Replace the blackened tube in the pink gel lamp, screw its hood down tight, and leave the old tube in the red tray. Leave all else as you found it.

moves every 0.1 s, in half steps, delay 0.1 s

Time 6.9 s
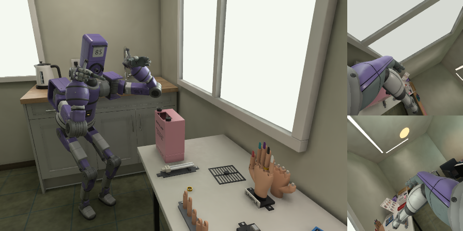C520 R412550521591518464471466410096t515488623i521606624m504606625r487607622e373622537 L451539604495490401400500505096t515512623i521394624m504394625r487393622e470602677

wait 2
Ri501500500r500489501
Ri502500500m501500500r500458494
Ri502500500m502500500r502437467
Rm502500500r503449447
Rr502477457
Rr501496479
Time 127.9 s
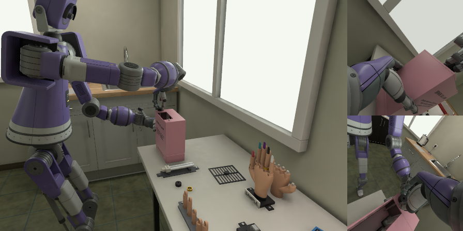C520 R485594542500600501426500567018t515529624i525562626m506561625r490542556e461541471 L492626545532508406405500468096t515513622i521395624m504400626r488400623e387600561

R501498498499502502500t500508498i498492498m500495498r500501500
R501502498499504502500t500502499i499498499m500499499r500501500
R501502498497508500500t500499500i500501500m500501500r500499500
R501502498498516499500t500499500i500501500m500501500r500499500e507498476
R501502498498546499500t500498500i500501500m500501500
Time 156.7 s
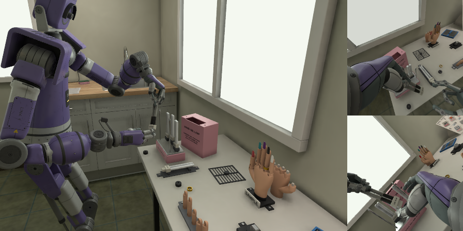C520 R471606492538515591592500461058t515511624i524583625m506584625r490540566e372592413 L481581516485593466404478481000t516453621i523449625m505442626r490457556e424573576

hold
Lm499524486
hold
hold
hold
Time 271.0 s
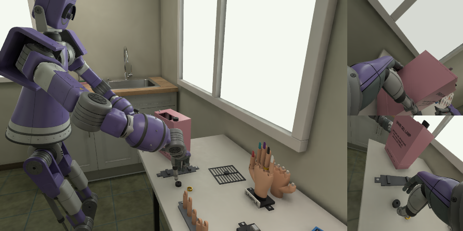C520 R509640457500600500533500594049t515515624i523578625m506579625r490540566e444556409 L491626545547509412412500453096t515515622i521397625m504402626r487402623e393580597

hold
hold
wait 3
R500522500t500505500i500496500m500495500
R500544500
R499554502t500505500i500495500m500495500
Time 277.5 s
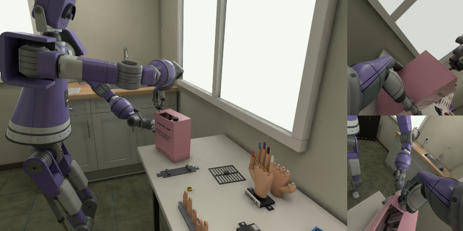C520 R485592539500600500438500578018t515528624i524562625m507560625r490543556e462538462 L491626545547509412412500453096t515515622i521397625m504402626r488402622e393580597

R500504500
R500508500
R500510500
R500508500
hold
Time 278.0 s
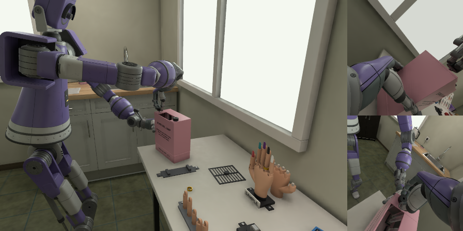C520 R485593539500600500438500578018t515528624i524562625m507560625r490543556e462539462 L491626545547509412412500453096t515515622i521397625m504402626r488402622e393580597

hold
R500504500
R500506500
R500506500
R500504500500502500500
R500502500500516500500e504494481 Li500513503r499503501
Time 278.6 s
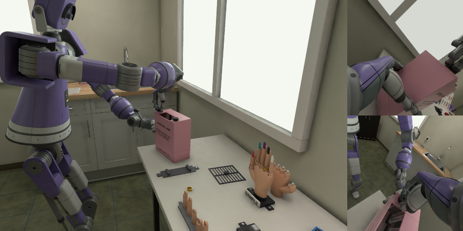C520 R485595539500600500438500579019t516528624i524562625m507560625r490543556e462540462 L491626545547509412412500453096t515515622i521397625m504402626r488402622e393580597

R503500500500534500500
R503500500500560500500
R504502498498582499500
R502502497500588500500e505466433
R501502498501582498500
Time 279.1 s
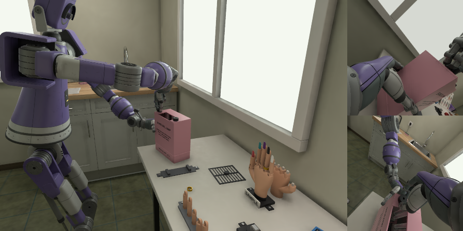C520 R485595539500600499473501596018t516528624i524561625m507560625r490543556e463538451 L491626545547509412412500453096t515515622i521396625m504402626r487402623e393580597

R501502498500576500500 Lr500502500
R500500500500576500500e502474487
R500502500502576501500
R500502500502584501500
R500500500500592500500
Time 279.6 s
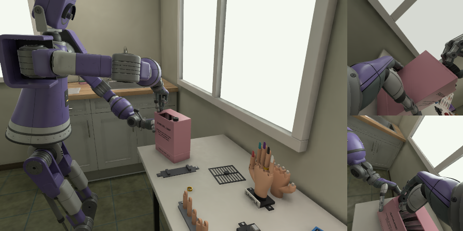C520 R485595539500600500542500591018t515527624i524561625m507560625r490543556e464530445 L491626545547509412412500453096t515515622i521396625m504402626r487402623e393580597

R502500501500598500500
R500500500500598500500e499514560
R500500500500598500500
R500500500498600499500
R500500500498598499500e485516587
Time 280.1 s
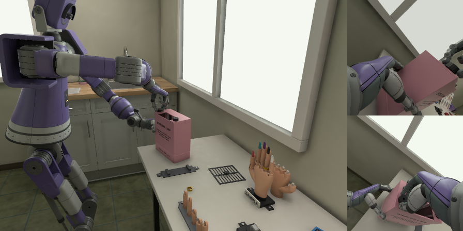C520 R485595539500600501596500530019t514527624i524561625m507560625r490543556e464533456 L491626545547509412412500453096t515515622i521396625m504402626r487402623e393580597

R499500502497592500500t503515497i499496499m499492496
R499500502497564500500
R497500500499528502500
hold
Rt504515496m499491496
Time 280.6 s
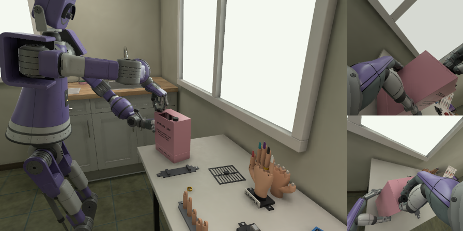C520 R485595538500600500595500468019t514527625i523561625m506560625r490543556e460537471 L491626545547509412412500453096t515515622i521396625m504402626r487402623e393580597

Rt503512497i499496499m499493497
Rt501505499i500499499m500497499
R497498500500496500500t499499500i500501500m501500500
R497498500500494500500t500499500i500501500m501501500
R497498500500488500500t500498500i500501500m500502500
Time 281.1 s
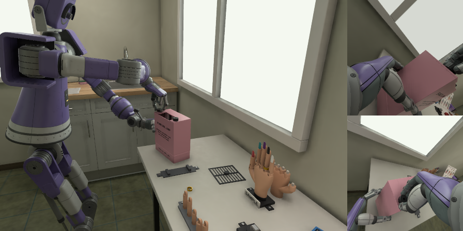C520 R485595538500600500595500469020t514526625i524562625m506561625r490543556e461537471 L491626545546509412412500453096t515515622i521396625m504402626r487402623e393579597

R499500502500458500500t500497500i500502500m500502499
R500500500500422500500t500495500i500505500m500506499r500500501e517480434
R500500500500402500500t500498500i500506500m500508500r500499505
R500500497500400500500t500501500i500504500m500506500r500497506e511480418
R501500498500398500500t501502500m500502500r500497507
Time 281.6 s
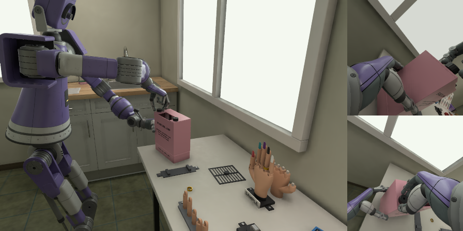C520 R485595539500600500599500516031t514522625i524567625m507567625r490542557e463534459 L491626545547509412412500453096t515515622i521396625m504402626r487402623e393580597

R501500498500400500500r500499505
R500498500502406501500r500500504e500480451
R501500498500414503500e500468473
R503500500500418503500
R503498500502424501500
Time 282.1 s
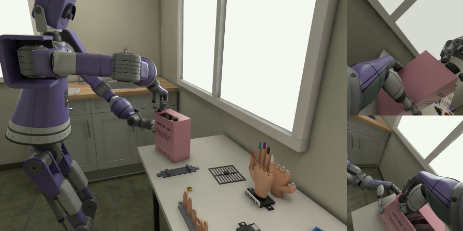C520 R484595538500600499552501585031t515524625i524569625m507570625r490540565e464528445 L491626545547509412412500453096t515515622i521396625m504403626r487402623e393580597

R503500500503428500500
R502500501501424498500e497556515 Lt499478504i499513503r501503500
R500502500500418500500e495568535
R500502500499410502500
R500500500500404500500
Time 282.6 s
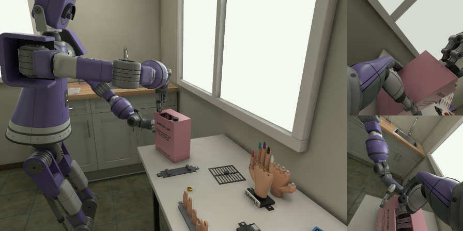C520 R485595538500600500486500599031t515524625i524569625m507570625r490540566e463537448 L491626545547509412412500453096t515515622i521396625m504403626r487403622e393580597

R499498502500414500500
R499500502500448500500
hold
hold
hold
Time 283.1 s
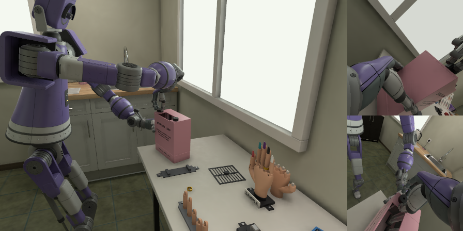C520 R485595539499600500435499576031t515524625i524569625m507570625r490540566e462540463 L491626545547509412412500453096t515515622i521396625m504403626r488403622e393580597

R500500500501500498500
Rt500503500i500498500m500499500
R500500500500502500500t500506500i500495500m500496501
R500500500500504500500t500506500i500495500
R500500500500504500500t500506500i500495500m500495500
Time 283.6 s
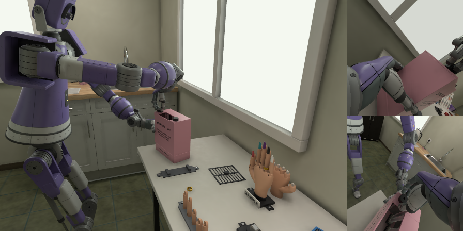C520 R485595538500600500435500576027t515526625i524567625m507568625r490540566e462540463 L491626545547509412412500453096t515515622i521396625m504403626r488403622e393580597

R500500500500504500500t500500499i500495500m500494500
R500500500500506500500i500499500m500494500
R500500500500512500500t500505499i500498499m500499499
R501500498500540500500t501512498i499497499m499498498r500500499
R501502498498574499500t501517496i499494498m499496497r500500497e508488425
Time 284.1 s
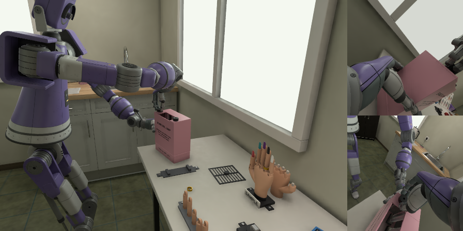C520 R485594539500600500440500580021t515527624i524563626m507563626r490540566e462541461 L491626545547509412412500453096t515515622i521396625m504403626r488403622e393580597

R501500498500592500500t502513497
R500500500502590501500t502513497i499493498m500494498r500500497
R500500500502584501500i499492498r500500497
R500500500502582501500t502515495m500493497
R500500500500580500500r500500497
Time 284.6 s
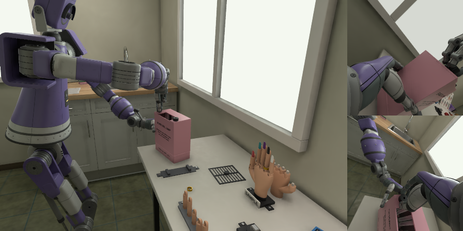C520 R485595538500600499507501600019t515530625i524563626m506564625r490540562e463535444 L491626545547509412412500453096t515515622i521396625m504403626r488403622e393580597

R499500502500584500500i498492497r500501497
R500500503500590500500t502514496i498491497
R502500501502596501500
R502500501500598500500t503515496i498492498r500501498
R502498501500602500500
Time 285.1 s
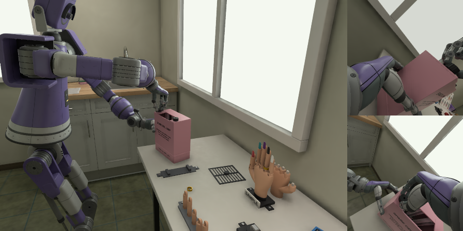C520 R485595538499600500574501567018t514530624i524563625m506563625r490541558e464534447 L491626545547509412412500453096t515515622i521396625m504403626r488403622e393580597

R502498501498604499500
R502500501498604499500m500494498r500502499e488516590
R502500501498602499500
R500498500498580499500
R500498500498540499500
